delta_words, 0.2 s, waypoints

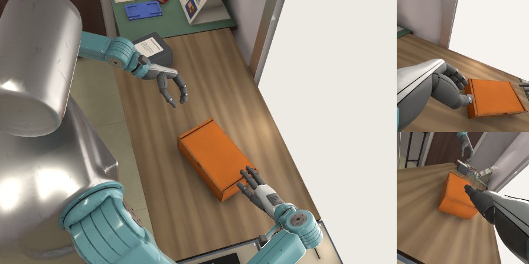R 219 1007 394, -19 97 13, -25 -17 95, 29, tips 55 104 74, 27 143 97, 4 153 102. L -1 926 694, 46 57 -68, -68 -28 -68, 24, tips 15 -28 124, 21 -66 125, 4 -66 125. Base. Camera 1883, 5 84 53, 100 -6 0

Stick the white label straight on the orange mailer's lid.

R right 0 tipleft 1 open 1t500500500i500501500m501501500 L left 18 down 17 away 27 tipaway 14 cw 6 tipright 21 open 1t500500500i500500500m500500500 B500499500
